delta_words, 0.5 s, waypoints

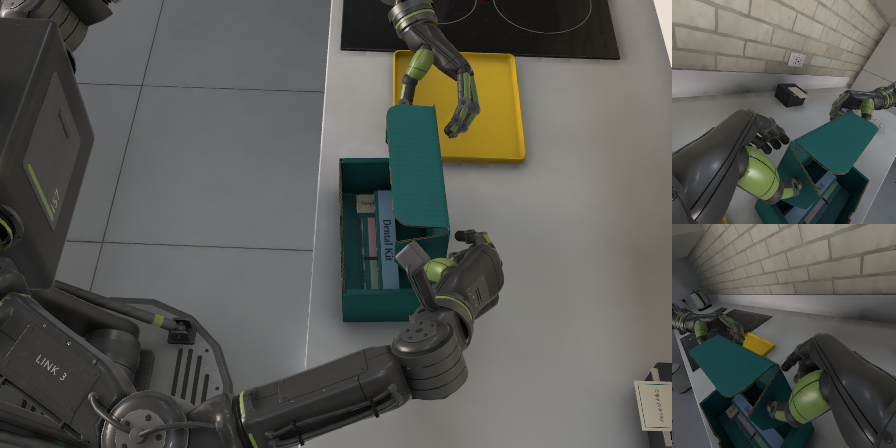R 135 858 586, -28 56 78, 92 -8 39, 27, tips 14 18 124, 15 75 125, 7 44 74, -10 41 66, -21 39 60. L 133 856 792, -26 56 -79, -93 8 36, 47, tips 14 -15 124, 21 -77 126, 4 -78 125, -13 -78 122, -28 -80 109. Base. Camera 1023, 0 81 59, 100 0 0

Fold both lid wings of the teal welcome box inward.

R left 9 down 3 away 4 tipright 5 close 9t502507500i501494500m500500499r500500499l500500498 L left 9 down 3 near 4 tipright 5 close 11t501493500i500506500m500504499r500509499l500510500 B500499500
